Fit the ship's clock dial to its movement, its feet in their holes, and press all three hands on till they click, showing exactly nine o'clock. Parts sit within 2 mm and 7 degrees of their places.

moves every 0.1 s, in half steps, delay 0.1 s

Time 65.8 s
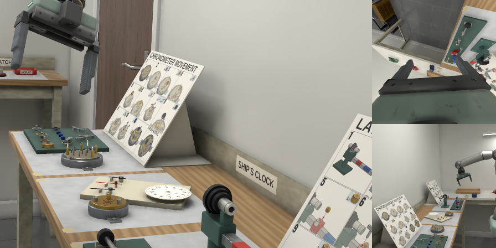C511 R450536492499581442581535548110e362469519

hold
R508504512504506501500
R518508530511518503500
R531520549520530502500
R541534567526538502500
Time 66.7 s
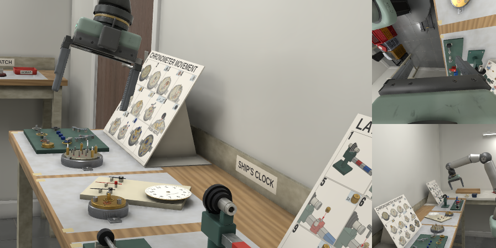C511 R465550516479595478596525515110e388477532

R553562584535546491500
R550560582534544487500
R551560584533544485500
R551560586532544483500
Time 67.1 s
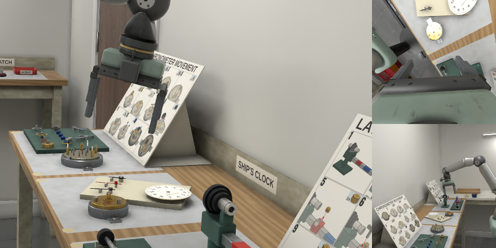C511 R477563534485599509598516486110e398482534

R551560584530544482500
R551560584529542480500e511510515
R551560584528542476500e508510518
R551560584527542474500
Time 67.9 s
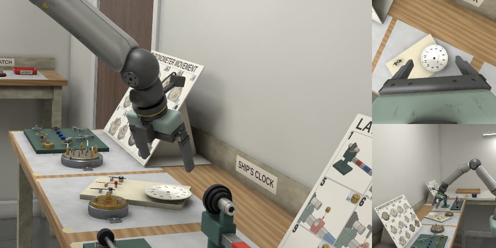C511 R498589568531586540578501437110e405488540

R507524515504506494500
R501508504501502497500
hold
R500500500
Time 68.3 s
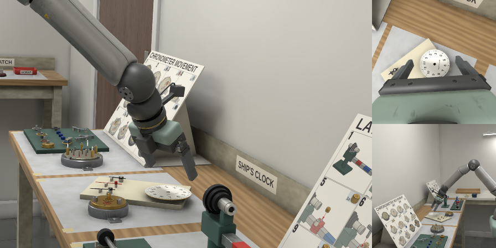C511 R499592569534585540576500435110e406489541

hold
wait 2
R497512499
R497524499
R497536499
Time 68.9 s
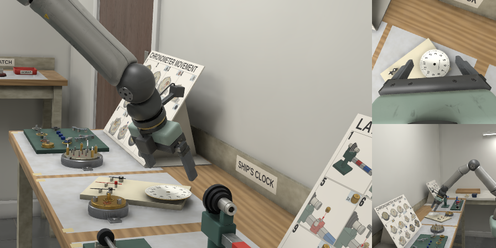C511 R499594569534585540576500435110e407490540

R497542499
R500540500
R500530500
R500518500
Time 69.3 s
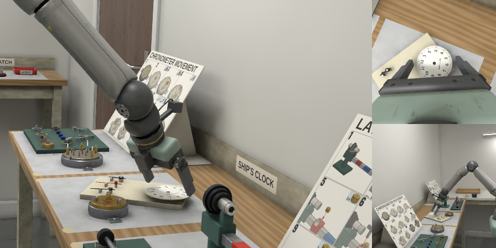C511 R499602569534585540576500435110e411493540

R500506500
hold
R500500500500500500460
R500500500500500500460
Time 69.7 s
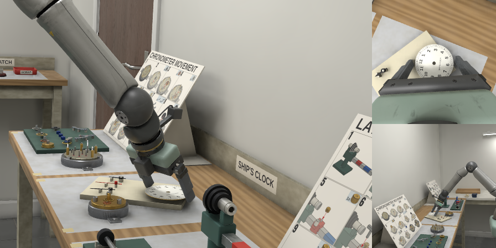C511 R499604569534585540576500435110e412493539

R500500500500500500460
R500500500500500500490
R500500500500500500490
R500500500500500500490
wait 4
R500484500
R497468499500504500500e480484509
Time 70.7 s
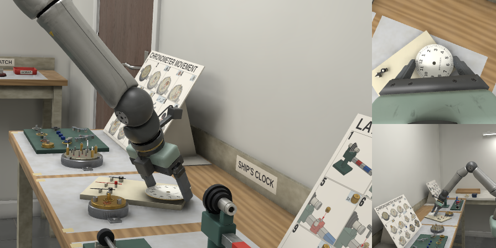C511 R499603569534585540576500435097e411493539

R493456492500518500500e462474512
R490454482500536500500e448468515
R484464471499556498500
R478480465500570500500
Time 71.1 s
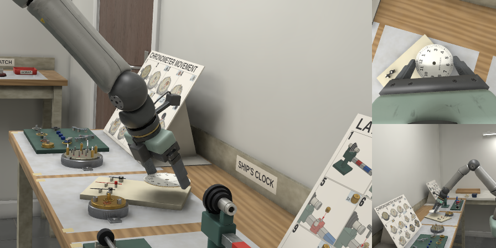C511 R497594566542585533561500421097e401486543

R477494461498574501500
R477500461498574501500
R477502463500574500500e443532620
R479502461500576500500
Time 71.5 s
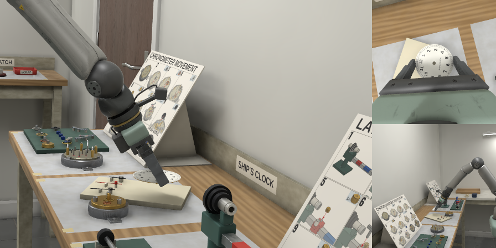C511 R492593558552585506510501400097e389488562

R477500463498576501500
R477498461497576499500
R480496464497570499500
R485498473498556501500
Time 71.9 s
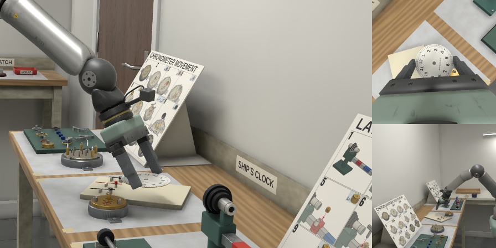C511 R486593549547585476454501411097e380507589

R490500482498536501500
hold
hold
R500502500500500500500
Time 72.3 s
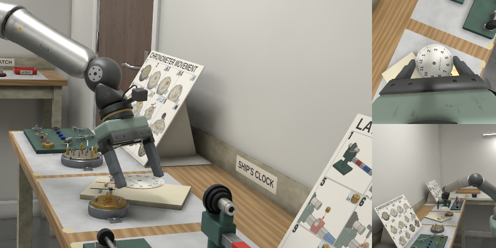C511 R484592546541585466436500424097e379514594

hold
R500500500
hold
hold
R475502494500514500500
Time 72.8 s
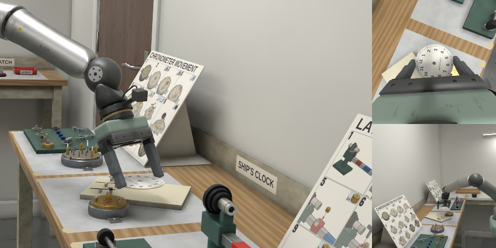C511 R484592546541585466436500424097e380514594

R448506488500528500500e468532530
R434508486500536500500e463540533
R438510485500536500500e466540530
R458518488500524500500
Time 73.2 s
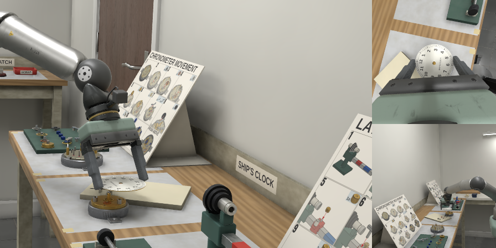C511 R472594544531585457419501442097e372521601

R482526495500510500500
R496524499
R498516501
R500512500
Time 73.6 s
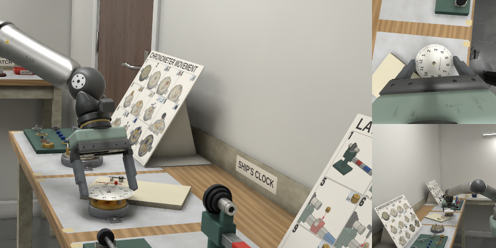C511 R469599543530585456416501445097e372524602

R500512500
hold
hold
R500500500
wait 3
R500500500500500500513
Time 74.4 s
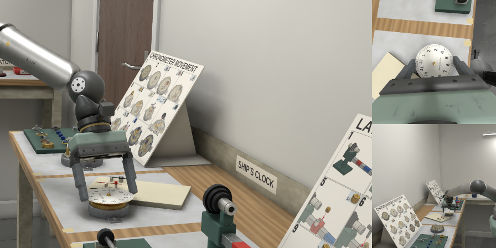C511 R469600543529585456416501445097e372524603

hold
hold
hold
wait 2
R500484500
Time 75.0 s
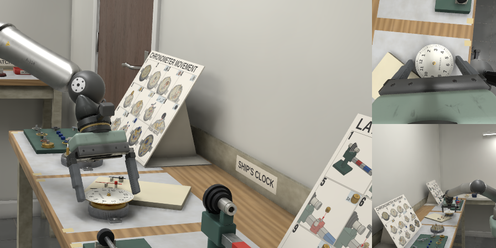C511 R469600543529585456416501445110e372524603

R499468504501502502500
R500464525508506506500
R501468554516512510500
R500480582524520515500
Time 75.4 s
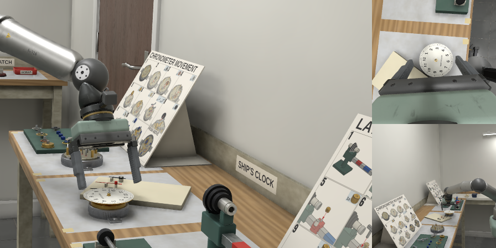C511 R469593549524589460414501449110e372521601

R501494605532524519460e528490489
R502502615537526517460e533490485
R501504618539526517460e532486483
R500510608538524513460e531490486
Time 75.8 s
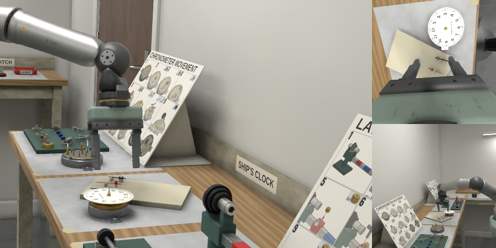C511 R470592574506598482406500467066e378519598

R501520592533520510460e524496490
R500526565523514507483
R501524535514508504500
R501514515
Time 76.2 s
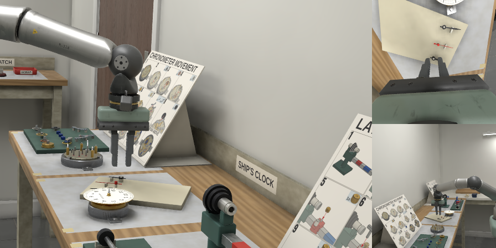C511 R470597588500600499402500478020e382519596

hold
hold
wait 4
R500512500
R500522500
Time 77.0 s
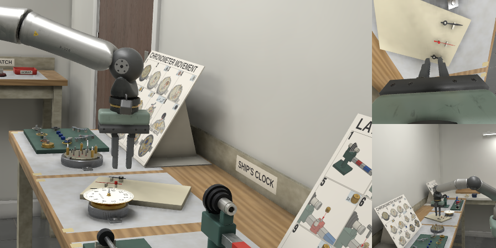C511 R470598589500600500402500478020e382519597

R500526500
R499524498
R500516500
hold
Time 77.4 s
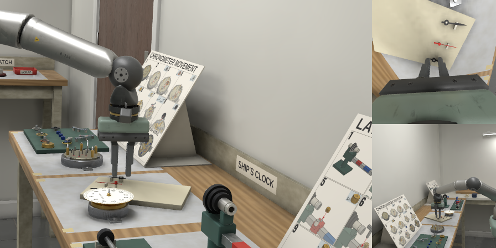C511 R470603588500600500402500478020e383521597

hold
R500500500500502500480
hold
hold
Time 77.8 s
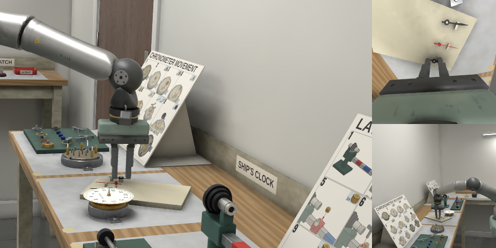C511 R470603589500600500402500479010e383521597

hold
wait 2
R500484500
R499468496500502500500
R498456475500516500500e494484494
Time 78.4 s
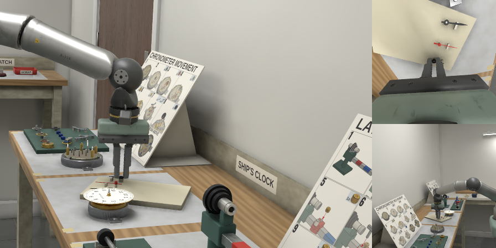C511 R470601589500600500402500479010e383519597

R500456448500534500500e498486492
R498470418500554500500e505488490
R497486396500568500500e516494491
R497496387500576500500e525502492
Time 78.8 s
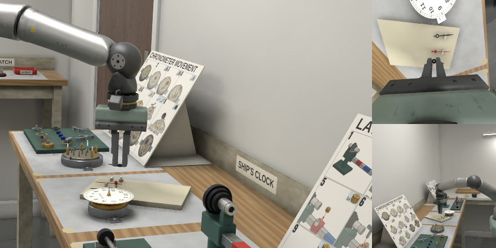C511 R470593575500600500401500511010e384517595

R498500385500576500500e531506492
R499504395500570500500e537510490
R498508410498560501500e535512491
R497510440498540501500e525512494
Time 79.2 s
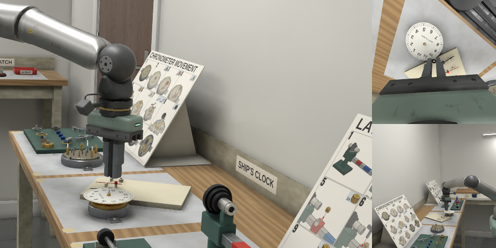C511 R469593551500600500421500562010e391518592

R498508467500522500500
R500504487
hold
hold
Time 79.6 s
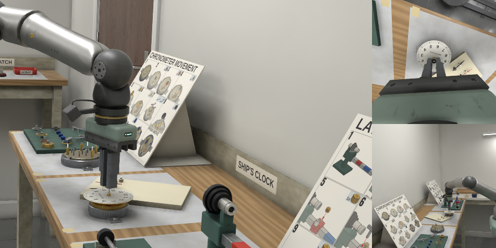C511 R468595544500600500432500573010e393519592

hold
hold
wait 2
R500510500
R500520500
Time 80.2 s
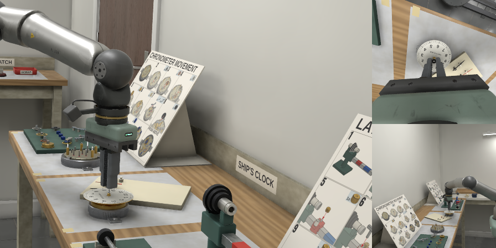C511 R468596544500600500431500573010e393520592

R500518500
R500512500
R500510500
R499510498
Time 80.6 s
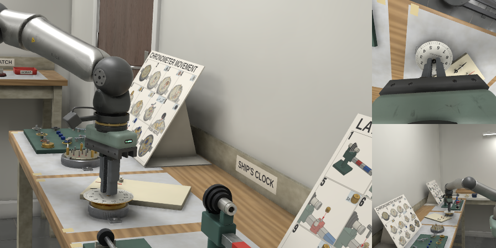C511 R468599544500600500431500573010e394521592

R499510498
R499510498
R499512498
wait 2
R499504498
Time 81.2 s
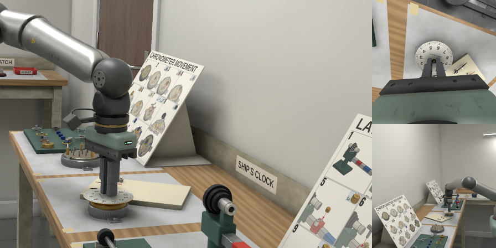C511 R468599544501600501431500573010e394521592

R499498498
hold
hold
R499496498498502501514
hold
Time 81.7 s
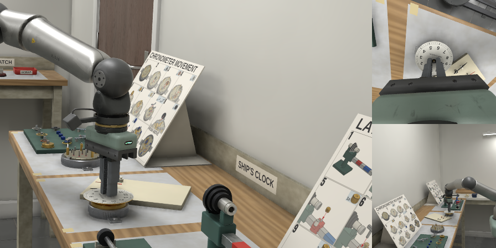C511 R468599544500600500432500573021e394521592

R498498501500500500500
hold
hold
hold
R500482500500500500494
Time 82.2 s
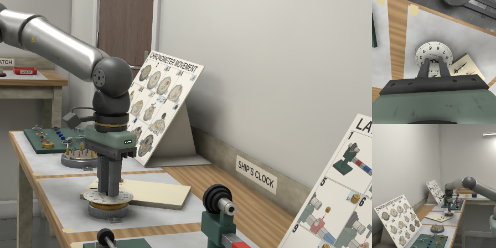C511 R468599544500600500432500573024e394520592

R501466502500496500500e493490498
R500468513500480500500
R498480526500460500500
R497490541500436500500
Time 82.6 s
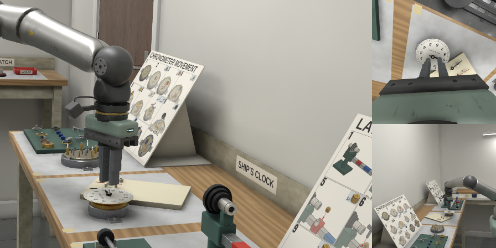C511 R468592547500600500421500561018e391517591

R496498552500418500500e474478498
R494500559500410500500e474480498
R495502556500410500500e477476493
R496510552500416500500e483480493
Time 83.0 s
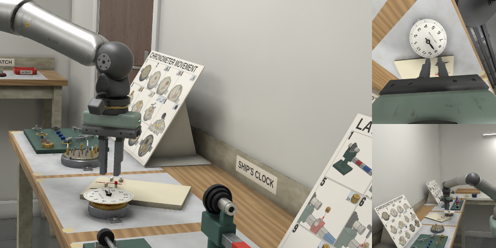C511 R467592559500600500400500500018e385511591

R496520546500428500500e488488496
R496524533500452500500
R499522517500474500500
R500512506500490500500
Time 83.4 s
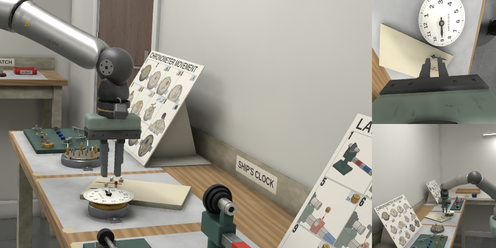C511 R467597567500600500408500461018e384510590

hold
hold
hold
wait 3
R499512498
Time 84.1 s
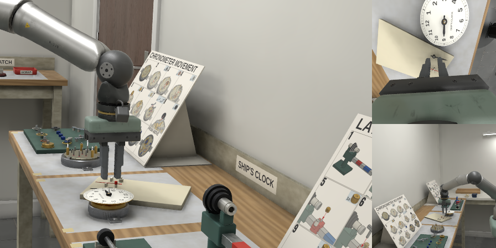C511 R467597567500600500408500460018e384510590

R501522497
R501526497
R500524500
R500516500
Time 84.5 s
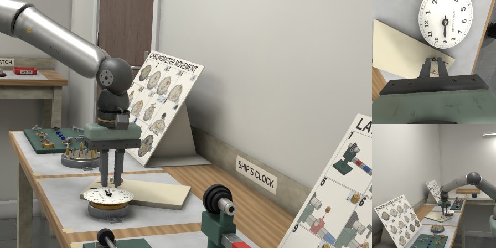C511 R467602566500600500408500460018e385512591

R500508500
hold
hold
R500500500500500500482
hold
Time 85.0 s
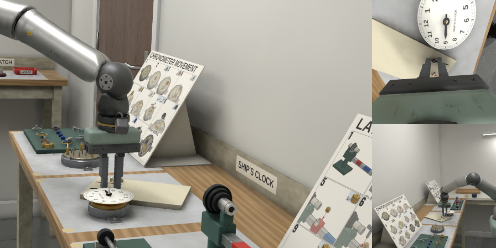C511 R467603566500600500408500460018e386512591

hold
hold
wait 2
R500484500
R500468500500496500500
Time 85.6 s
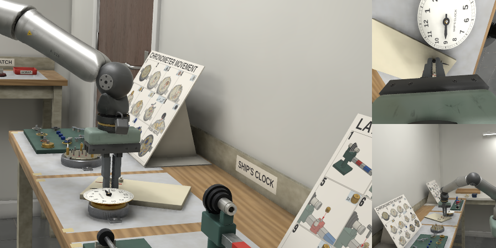C511 R467603566500600500408500460008e385512591

R501458496500478500500e492478488
R501456491500458500500e494470481
R502468487500434500500e501464470
R503484482500416500500e507464464
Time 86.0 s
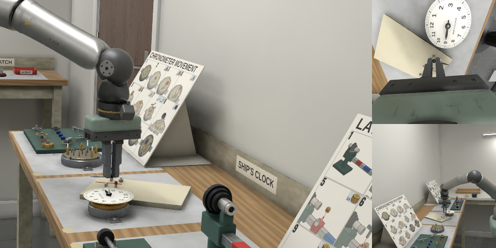C511 R467594565501600500420500440008e384505586

R502496480501410502500e511466463
R501498479500406500500e512464460
R501500479500404500500e512466458
R501500479498402501500e511468456
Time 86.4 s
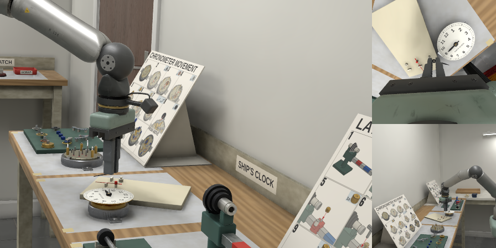C511 R467593561500600500478501402008e386497577

R501500479500402500500e511470456
R501500479500402500500e511472456
R502500480500404500500e511474456
R502500480500404500500e512476458
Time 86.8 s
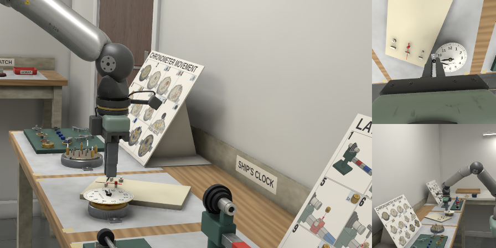C511 R467593556500600500551500414008e389491567

R501500479500402500500e512478458
R501500479500402500500e512480458
R502500480500404500500e510482459
R502500480500404500500e510484459
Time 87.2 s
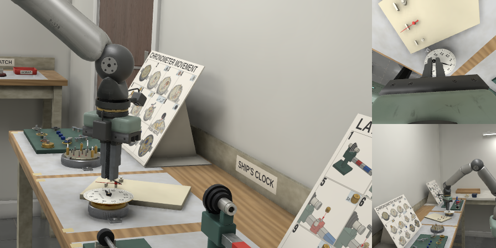C511 R468593551500600500596500471008e391487558

R501500479500404500500e508486461
R501500479500406500500e509488463
R502504480500414500500e508490468
R501508485500426500500e508494474
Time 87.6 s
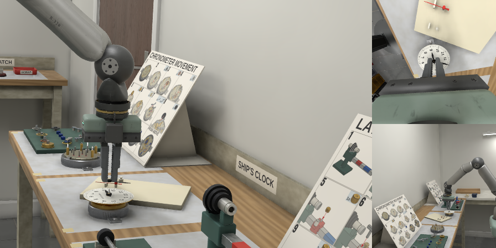C511 R468593547500600500591500542008e393484550

R501508491500450500500e507498483
R500508494500472500500e506500492
R501506497500488500500
hold
